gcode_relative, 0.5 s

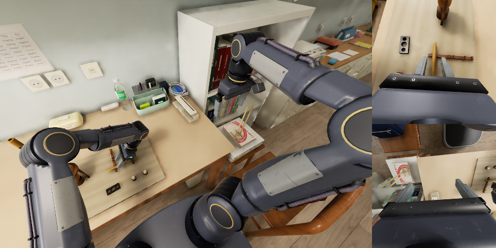R 318 -387 1102, 0 0 -100, 0 100 0, 110. L 487 104 811, -1 67 -74, 100 0 -1, 35. Base. Camera 40 -39 1480, 57 -32 -76, -49 -87 0

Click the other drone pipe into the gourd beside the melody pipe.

T2 G91 G1 X0.3 Y0.4 Z-24.4 A-0.1 B-0.2 C0.0 S35.3
